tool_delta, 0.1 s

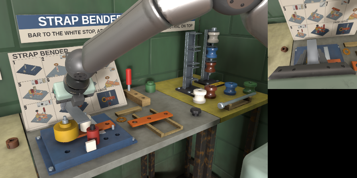R -214 276 647, -37 72 58, 84 0 54, 37. Camera 404, -1 33 94, 100 2 0

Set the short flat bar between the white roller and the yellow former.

R497500503500500500463
